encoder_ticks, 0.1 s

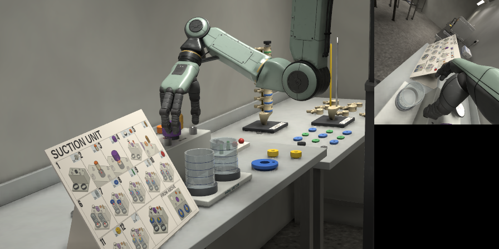R joints 15 -3 119 40 -112 -76, 415 38 210, 1 -1 -100, 21 98 -1, 94, tips 20 0 149, 31 112 150, 8 112 150, -13 48 78. Torso joints 818. Base. Camera -186 1564 568, 35 -91 -22, -93 -35 -4
2213,2011,3405,2502,779,1183,94,20,0,149,31,112,150,8,112,150,-13,48,78,818,0,0,2048

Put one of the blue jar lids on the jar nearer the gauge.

2199,2086,3350,2499,789,1228,93,20,0,149,31,113,150,8,112,150,-13,48,80,818,0,0,2048
